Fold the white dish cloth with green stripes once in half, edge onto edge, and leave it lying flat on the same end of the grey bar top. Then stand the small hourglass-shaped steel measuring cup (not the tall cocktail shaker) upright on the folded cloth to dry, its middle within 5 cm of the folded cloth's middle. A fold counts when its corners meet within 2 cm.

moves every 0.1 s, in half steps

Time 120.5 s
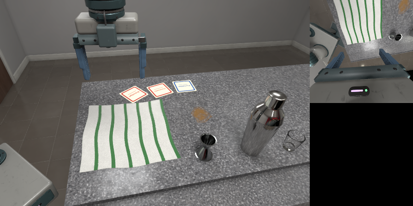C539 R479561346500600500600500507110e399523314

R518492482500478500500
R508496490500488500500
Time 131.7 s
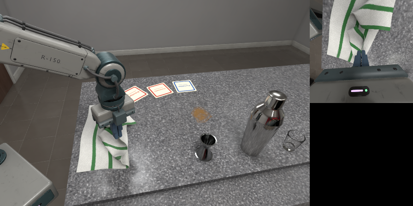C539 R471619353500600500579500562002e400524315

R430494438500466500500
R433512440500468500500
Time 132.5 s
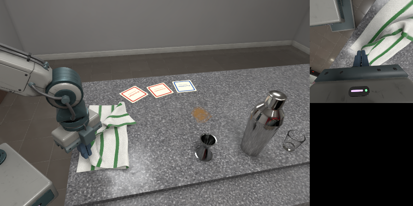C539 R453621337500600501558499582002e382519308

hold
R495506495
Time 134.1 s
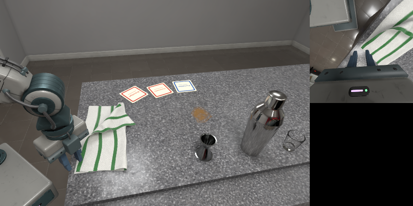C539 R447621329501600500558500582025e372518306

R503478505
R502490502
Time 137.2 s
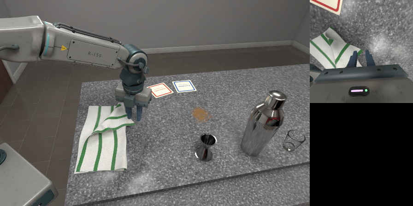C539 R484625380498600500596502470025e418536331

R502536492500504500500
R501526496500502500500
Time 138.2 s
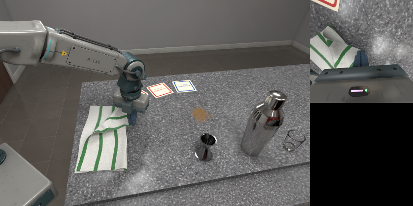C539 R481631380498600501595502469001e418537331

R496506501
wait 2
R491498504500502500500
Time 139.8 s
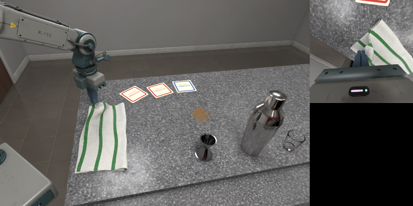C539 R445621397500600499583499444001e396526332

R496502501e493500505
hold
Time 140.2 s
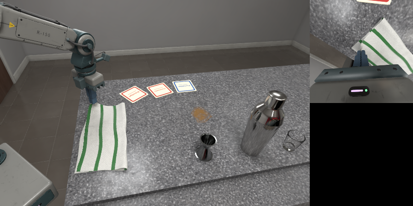C539 R444621397500600500582500443001e395526332

R490516510
R482526518
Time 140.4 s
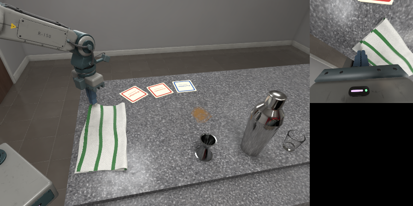C539 R443623398500600500582500443001e395527333

R477532522
R479528520
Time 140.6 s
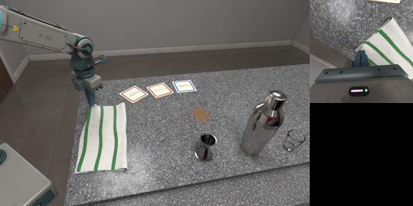C539 R440626401500600499582500443001e396528335

R485518513502500500513
R490508510
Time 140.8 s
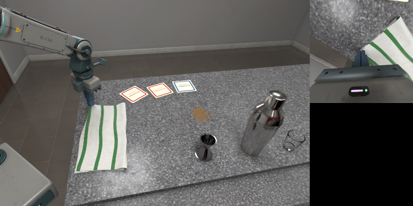C539 R439629402500600500582500443001e396528336

R490498506500500500524
R490486506
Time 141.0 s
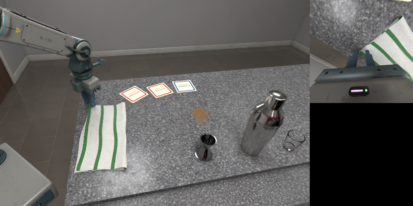C539 R438629403500600500582500443025e396528337

R493476505
R498474500
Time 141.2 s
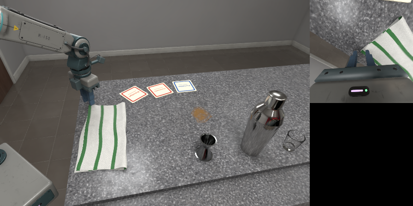C539 R437627404500600500582500443025e395528336

R502478498
R505472497
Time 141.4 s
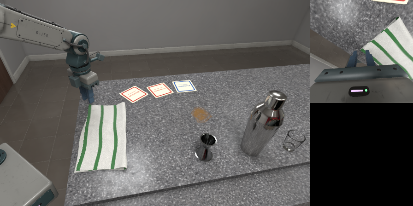C539 R437624404500600500582500443025e394527336

R505462495
R503466495
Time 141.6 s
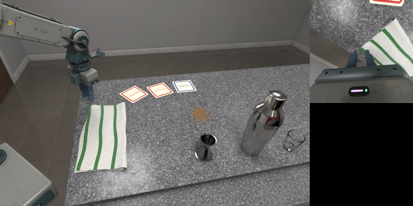C539 R437621403500600500582500443025e394526334

R500478498
R502490500
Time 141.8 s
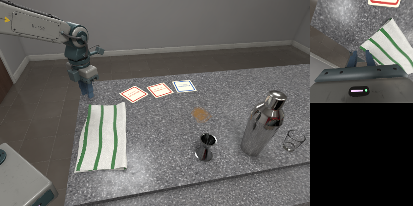C539 R438618403500600500582500443025e393526333

hold
hold
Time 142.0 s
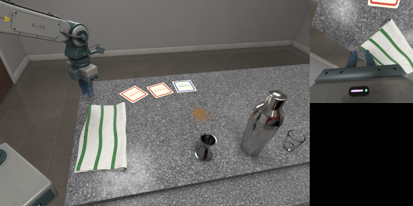C539 R438617403500600500582500443025e393526333

hold
R510498494500502500500
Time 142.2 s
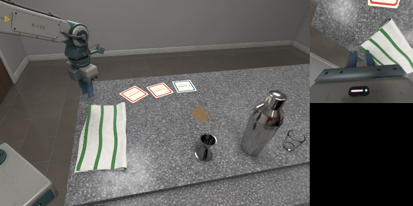C539 R438617403500600500582500443025e393526333

R521494486500506498506
R542488474502510498500
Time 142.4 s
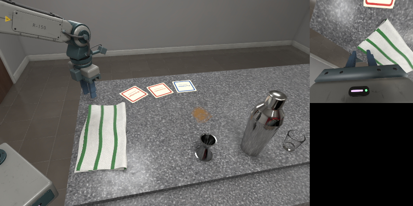C539 R440616402501600500581500441031e394526333

R561484464503514497506
R579480456503516497500
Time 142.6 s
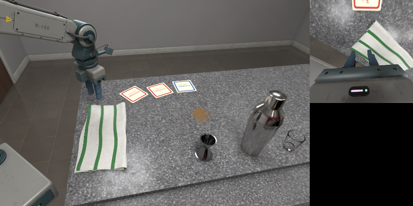C539 R447615398502600501578499437037e395526331

R589478450503518495507
R594476447503520495500
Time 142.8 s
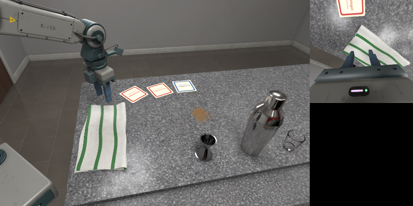C539 R456612393503600502573499432044e397526330

R592476444503520495506
R592478446503520495500
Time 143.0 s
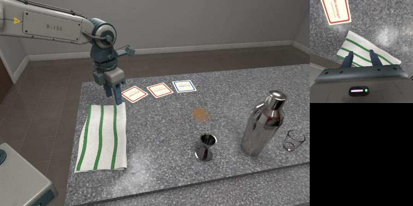C539 R469609385506600503566499425050e400527328

R594478447503522495507
R594476447503520495500
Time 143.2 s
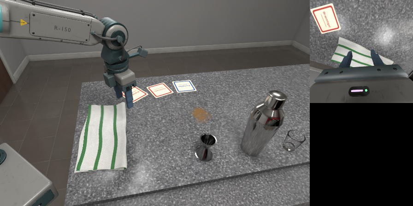C539 R479607380508600504560498420057e403528327

R592476446503520497506e534516503
R592476446503520497500
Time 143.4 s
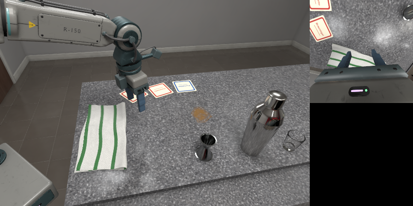C539 R489604374509599504554499416063e407529328

R593478449503520495506
R594482447503520495500
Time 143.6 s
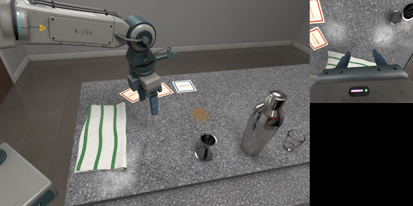C539 R500602368511599505547499412069e412532328

R594486447503520495503
R595492449501520494500
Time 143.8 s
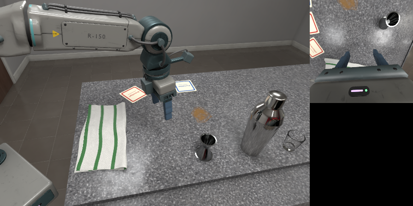C539 R507601364513599505542499409072e418535327

R595502449501518494500
R597512450503516495500
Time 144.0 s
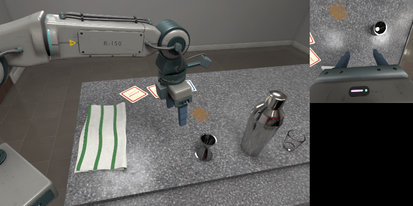C539 R520601357515599504534499406072e425540327

R595516451503514497500
R585520457503512497500
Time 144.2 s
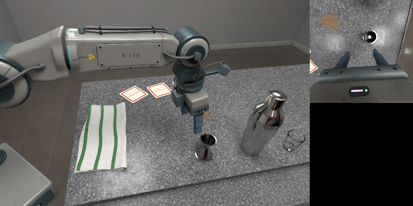C539 R528602353516599505530499405072e434548326

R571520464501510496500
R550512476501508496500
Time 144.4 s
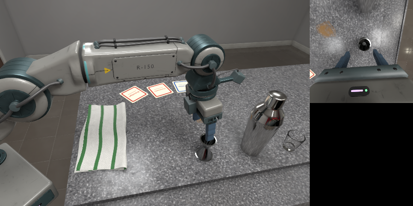C539 R538605348518598504526499403072e440555325

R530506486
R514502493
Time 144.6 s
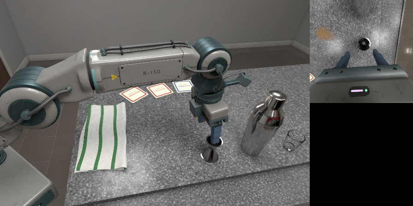C539 R540606347518598504525500403072e444559324

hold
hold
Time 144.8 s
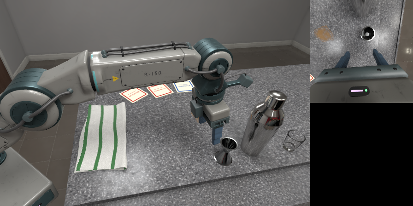C539 R540606347518598505525500403072e444560324

hold
hold
R504500499501502496500
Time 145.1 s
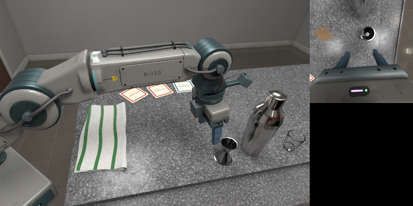C539 R540606347519598504525500403072e444560324

R513502495502502492500
R527504490503502486500
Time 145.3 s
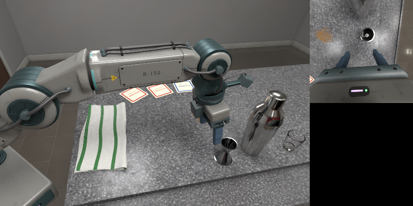C539 R542606347521598505524500403072e444559324

R540506486504504482500
R544508485505504479500
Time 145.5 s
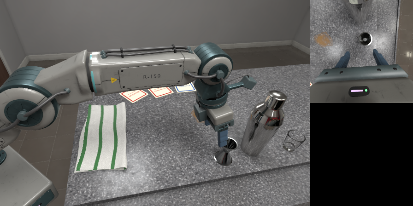C539 R546606345528596506523499403072e444559323

R544512487505504479500
R535520491503502484500
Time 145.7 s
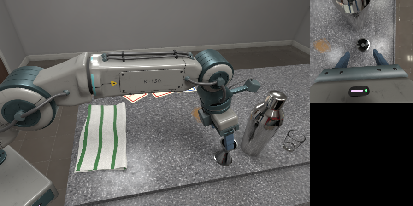C539 R550608344534594507522499402072e443558322

R528530496
R522538501
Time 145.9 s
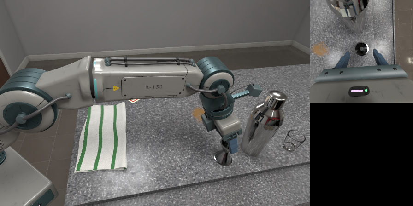C539 R554611343538592508521499402072e445560322

R518540502
R514532503
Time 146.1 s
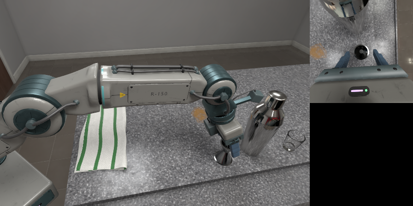C539 R556616344538592508521499402072e447563322

R508520502
R504512501
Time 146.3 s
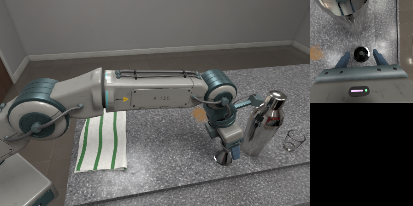C539 R557618344538592508521499402072e448565322

hold
hold
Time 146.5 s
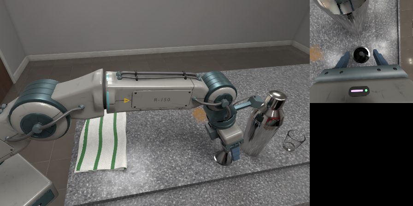C539 R557619344538592508521499402072e448565322

hold
hold
R500498500500502500482
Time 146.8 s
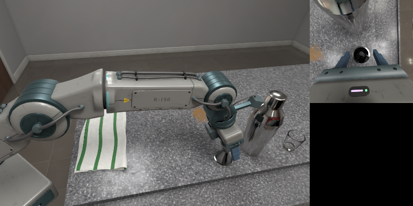C539 R557619344538592508521499402072e448565322

hold
hold
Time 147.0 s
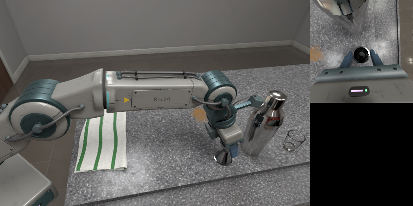C539 R557619344538592507520499402054e448565323

hold
R500500498500498500460
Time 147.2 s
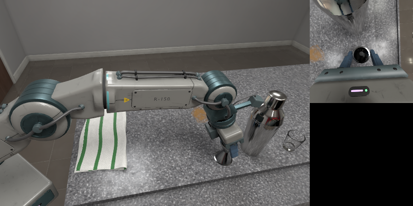C539 R557619344538592507520499402054e448565323

R500500500500498500460
R500500500502500500490
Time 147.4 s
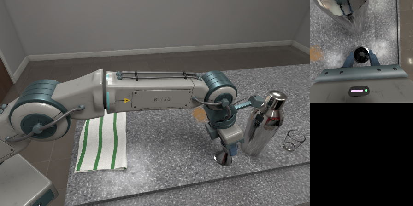C539 R557619344538592508521499402042e448565322

R498500500502500500490
R498498500500500500490
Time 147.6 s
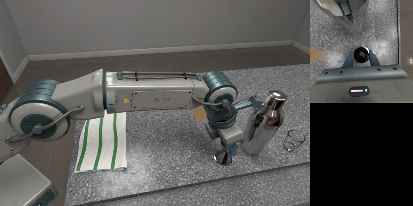C539 R557619344538592508521500402042e448565322

R498490500
R493476503
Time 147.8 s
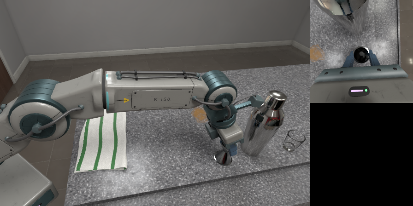C539 R557618344538592508521500402042e448565322

R476458505
R455448511
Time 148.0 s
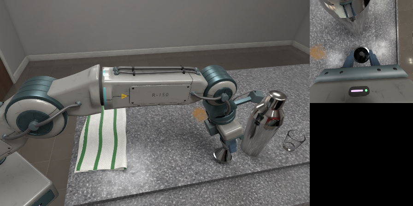C539 R555614344538592508521500402042e446562322

R429460517
R405482524
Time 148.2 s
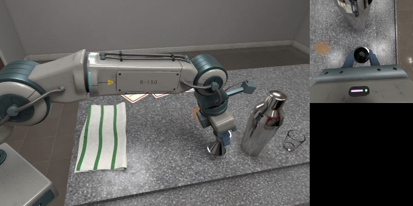C539 R548609346538592508521500402042e439553323

R394496528
R392498527
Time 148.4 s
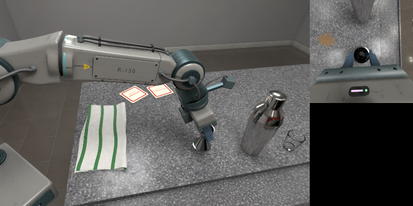C539 R536608349539592508521500402042e429542323

R394502524
R394502524
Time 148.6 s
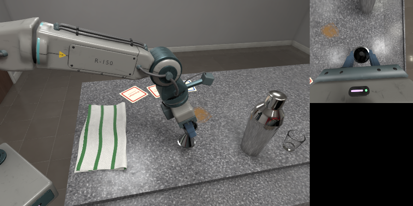C539 R528608352539592508521500402042e419535323

R394500526e416452502
R394500528
